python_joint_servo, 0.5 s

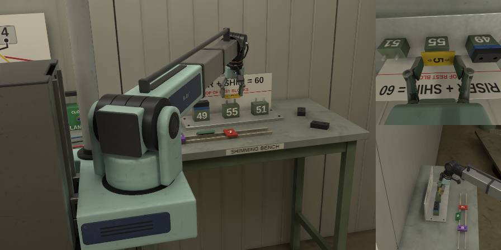R joints -57 93 201 170 9 -80 -33, 504 757 123, 0 27 -96, -100 1 0, 65. Torso joints 647. Base. Camera -3 -839 578, 18 93 -33, 98 -21 -4
arm.servo_j([-0.991, 1.624, 0.201, 0.170, 0.154, -1.393, -0.583])
arm.gripper.move(0.065)
torso.move(0.647)
base.move(0.000, 0.000, 0.000)

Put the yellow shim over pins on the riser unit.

arm.servo_j([-1.011, 1.624, 0.216, 0.185, 0.122, -1.421, -0.556])
arm.gripper.move(0.055)
